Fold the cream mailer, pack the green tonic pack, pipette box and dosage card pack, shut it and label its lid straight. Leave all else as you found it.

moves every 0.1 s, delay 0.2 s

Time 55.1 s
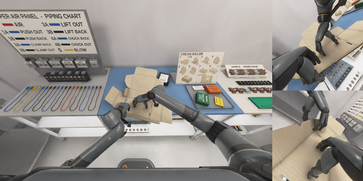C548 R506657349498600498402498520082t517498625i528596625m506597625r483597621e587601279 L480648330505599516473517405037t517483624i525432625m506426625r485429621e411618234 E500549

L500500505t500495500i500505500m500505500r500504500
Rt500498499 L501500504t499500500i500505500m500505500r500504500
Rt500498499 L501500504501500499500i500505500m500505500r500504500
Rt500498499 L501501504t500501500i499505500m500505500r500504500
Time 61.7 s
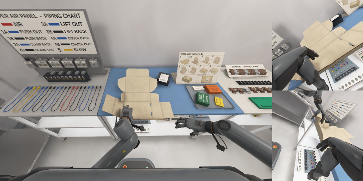C548 R575653301486599508415484551083t517497623i528596625m506597625r483597621e619567210 L486647320500598518502518402096t517512622i529398625m506395625r482395622e426621223 E500549

Rt527517501i501512496m500507500r500502500
Rt552544491i503527488m500521499r499512498
Rt553568472i504535480m500537490r498525493
Rt523579456i503530479m500543480r496540480
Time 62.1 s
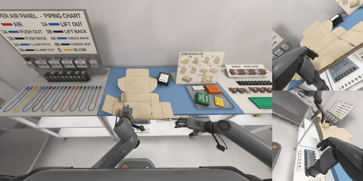C548 R575653301486599508415484551081t535506625i529604623m506602625r483598621e619567210 L486647320500598518502518402096t517513622i529398625m506393625r482393621e426621223 E500549

Rt488566459i502519484m500532480r497528484
Rt478538476m500515488
Rt484515492i500504496m500506494r499508492
Rt493504499
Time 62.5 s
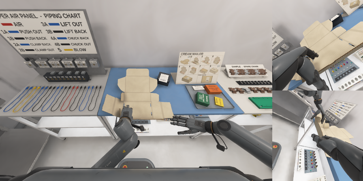C548 R575653301486599508415484551033t569595578i533640599m506650605r479637604e619567210 L486647320500598518502518402096t517513622i529398625m506393625r482393621e426621223 E500549

R499505495500501501500 L502502501499501500500
R495517483501503502500 L506505502497504499500
R492526474502504502500 L509508503495507499500
R491527472502505502500 L511509504495508499500
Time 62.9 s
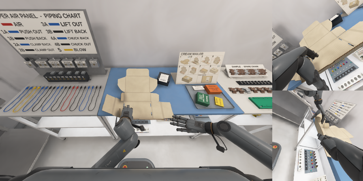C548 R574656297485598508417483552028t558603574i533643597m506653601r478644597e617569207 L488648321501599515499515401096t517513622i529398625m506393625r482393621e427622224 E500549

R492522477502504502500 L511510504495508499500
R495512488501502501500 L510511504495508499500
R499503497 L508513504496506499500
R500500500 L505516503497503499500e497500507
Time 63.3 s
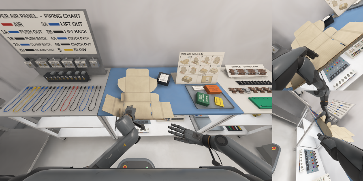C548 R571665289482598512420479556028t558603574i533643597m506653601r478644597e613572201 L492652322503600508489509401096t517513622i529398625m506393625r482393621e427622229 E500549

L502517501
L500518499
L499516499
L499514499
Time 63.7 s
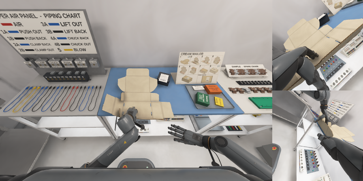C548 R571665288483598512420479556028t558603574i533643597m506653601r478644597e613572200 L494659323504600505484506401096t517513622i529398625m506393624r482393621e426622232 E500549

hold
Lm500501502
Li501495498
L499511500495501500500i501494498
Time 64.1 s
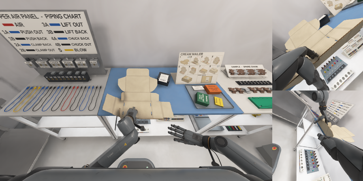C548 R571665289483598512420479556028t558603574i533643597m506653601r478644597e613572201 L494660324505599509485510402096t517513622i529398625m506393623r482393621e426622231 E500549

hold
R501500503 Li500497499m500501503
R501501504
hold
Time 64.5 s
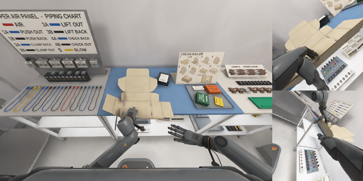C548 R571665289483598512420479556028t558603574i533643597m506653601r478644597e613572201 L494660324505599510484510402096t517513622i529393623m506393623r482393621e426622231 E500549

Li500501500
hold
R499500502
R486502507e504501509
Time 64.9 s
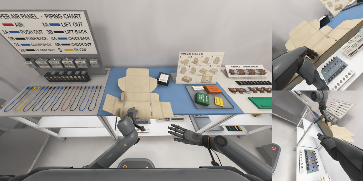C548 R571665289483598512420479556028t558603574i533643597m506653601r478644597e613573201 L494660324505599510484511402096t517513622i529394623m506393625r482393621e426622231 E500549

R470505514
R464505518
R465504520
R478496525499497499500 Lm500500501
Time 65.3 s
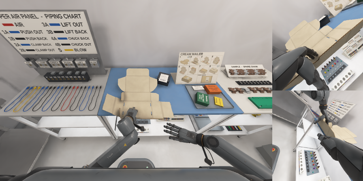C548 R563667293483598512420479556028t558603574i533643597m506653601r478644597e614574205 L494660324505599510484511402096t517513622i529394623m506393625r482393621e426622231 E500549

R494487533499495498500
R505482540498493497500
R508481545498490497500
R502483548498489497500r500502498 Lm500504502
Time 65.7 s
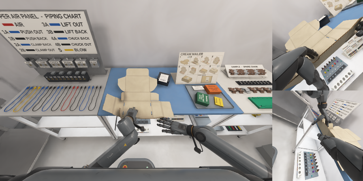C548 R556662306485599509416483551028t558603574i533643597m506653601r478643599e616581218 L494660324505599510484510402096t517513622i529394623m506389624r482393621e426622231 E500549

R493486547498489497500 Lm500507502
R482490541497488498500 Lm500509502
R475495533495488498500m500502498 Lm500511503
R472499521492488498500 Lm500513503
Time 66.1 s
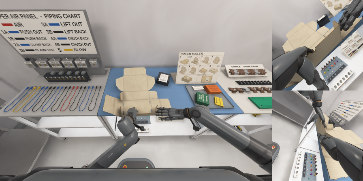C548 R555657322489599504408488537027t558603574i533643597m506650605r478645597e617584233 L494660324505599509484510402096t517513622i529394623m506386623r482393621e425622231 E500549

R471502510490488497500m500502497 Li500501501m500514503
R471505501489488496500m500502497 L500509497m500516504
R472508495489488495500i501504495m500502497 L500509497495501500500m500515503
R480507495492492496500i501505494 Li500499500m500514503
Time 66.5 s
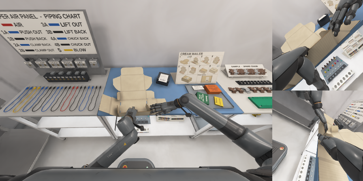C548 R545656329492599490402494520026t558603574i533637602m506652602r478645597e611591252 L493660324505599509485510402096t517513622i529394623m506388623r482393621e425622231 E500549

Ri501506493 Li500499500m500514503
R504499503503504500500 L501510498
R515493507508510502500i501508491m500499501
R525492506510513502500i501504495 L501511497
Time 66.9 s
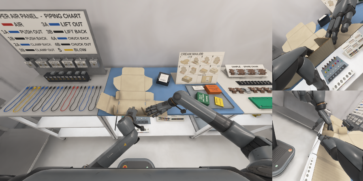C548 R541657328495598483401497512028t558603574i533641598m506654600r478645597e608593259 L494660324504599510485510402096t517513622i529394623m506392624r482393621e426622231 E500549

R529494502510513502500i500500501
R530497498509512502500m500500501 Lm500513503
R529500498508512501500i500498503
R527505507506511499500i500499501 Lm500513504
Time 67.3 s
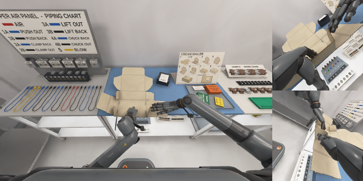C548 R551654330490599497405491528030t558603574i534645594m506653601r478645597e613589250 L494660324504599510485510402096t517513622i529394623m506392624r482393621e426622231 E500549

R525509520505509498500
R524512529505508497500 L502511498
R523513532506508497500 L501511498
R522512531506508497500 Lm500513502
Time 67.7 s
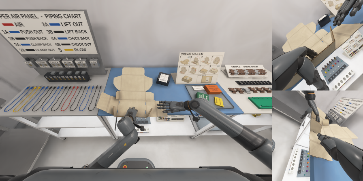C548 R563656335492599508410489542029t558603574i533643596m506653602r478645597e616587242 L494660324504599510485511402096t517513622i529394623m506392625r482393621e426622231 E500549

R521511528505507497500
R514507519503505498500
R505503508
R501501502
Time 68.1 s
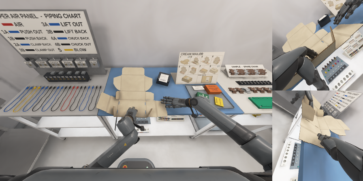C548 R572660348497599516415489551029t558603574i533643596m506653602r478645597e613591246 L494660324504599510485511402096t517513622i529394623m506393625r482393621e426622231 E500549

hold
hold
hold
R501501501
hold
